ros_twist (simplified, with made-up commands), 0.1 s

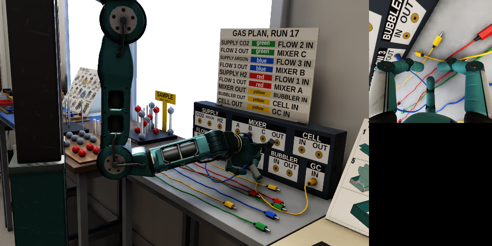R 495 62 60, 56 31 -77, -67 -37 -64, 30, tips 0 -24 136, 20 12 137, -20 11 136. Base. Camera -50 -882 456, 31 93 -22, 95 -31 3

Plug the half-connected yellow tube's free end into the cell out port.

twist: {linear: {x: 0.066, y: 0.064, z: -0.027}, angular: {x: -0.04, y: -0.12, z: 0.00}}
gripper: {position: 0.031}
thumb: {thumb_x: 0.000, thumb_y: -0.011, thumb_z: 0.000}
index: {index_x: 0.000, index_y: 0.000, index_z: 0.000}
middle: {middle_x: -0.007, middle_y: 0.012, middle_z: 0.001}
cmd_vel: {linear: {x: 0.000, y: 0.000}, angular: {z: 0.00}}
